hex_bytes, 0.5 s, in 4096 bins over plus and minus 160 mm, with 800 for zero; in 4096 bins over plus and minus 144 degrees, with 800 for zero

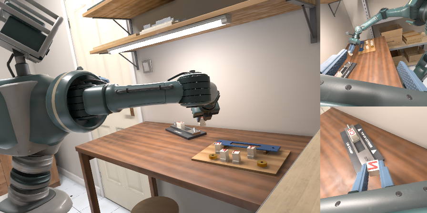R 158 263 1043, -8 61 79, 100 0 10, 23. L -323 55 1158, 72 20 -67, -67 43 -60, 110. Base. Camera 1266, -2 17 99, 99 15 0

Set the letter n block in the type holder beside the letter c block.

B325FAC7B8A67FE782E24800800800800800800000800800800
